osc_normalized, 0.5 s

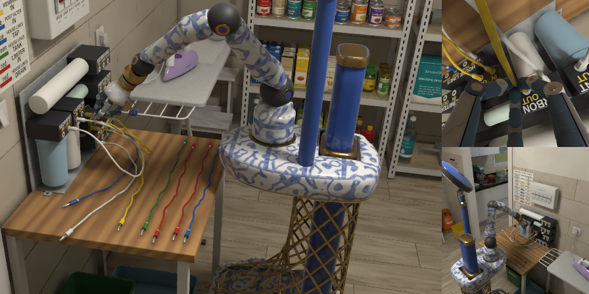R 637 85 219, 62 0 -79, 68 51 53, 4, tips 0 -10 144, 9 6 144, -8 4 143. Base. Camera -39 1747 1075, 14 -87 -48, -98 -18 4

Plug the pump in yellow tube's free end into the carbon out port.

[0.129, 0.004, 0.015, 0.000, 0.000, 0.000, 1.00, 0.000, 0.027, -0.018, -0.034, -0.019, -0.027, 0.029, -0.016, -0.020, 0.000, 0.000, 0.000]
